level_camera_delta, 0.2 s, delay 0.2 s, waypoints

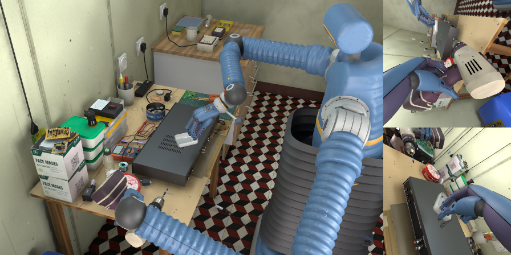R 46 932 1228, -28 96 6, -92 -25 -31, 0, tips 15 34 144, 23 49 142, 6 50 143, -9 36 57. L -197 954 824, -47 85 24, -30 11 -95, 36, tips 10 -16 145, 24 -71 141, 6 -63 142, -9 -69 137. Camera 1071, 2 59 81, 100 -3 0

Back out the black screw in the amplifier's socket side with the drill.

R510502574500468500499t501508499i500496499m500495498r500500500 L501496500501500499484t502471498i497518494m500509496r499506498
